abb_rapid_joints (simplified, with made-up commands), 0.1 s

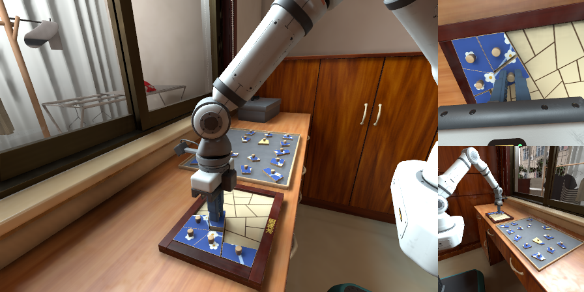R joints -35 41 99 0 41 28, 517 320 49, -1 0 -100, 12 -99 0, 11. Torso joints 485. Camera 289 633 369, 53 -76 -37, -83 -56 -3
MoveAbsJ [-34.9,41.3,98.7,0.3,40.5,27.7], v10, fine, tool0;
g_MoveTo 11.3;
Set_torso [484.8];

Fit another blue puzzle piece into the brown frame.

MoveAbsJ [-34.8,41.2,99.6,0.6,38.8,27.3], v40, fine, tool0;
g_MoveTo 0.3;
